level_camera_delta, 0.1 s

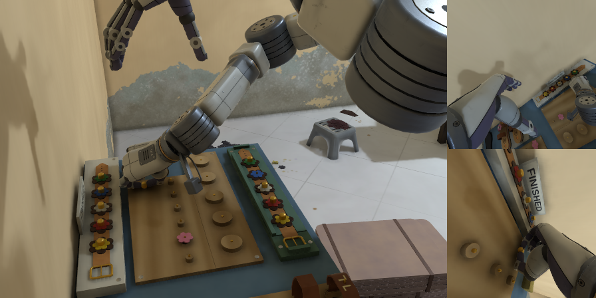R -183 545 832, -14 82 55, -97 -1 -23, 2, tips 18 33 106, 18 57 108, 7 43 72, -10 40 64, -21 39 58. L -93 191 625, 0 100 0, 99 0 14, 96, tips 15 12 123, 21 -106 124, 4 -106 125, -13 -107 122, -28 -104 102. Base. Camera 546, -1 48 88, 100 1 0

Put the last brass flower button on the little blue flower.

R500500500500500500498t500501499i500498499m500500498r500500498l500500498 L500500500 B500500500
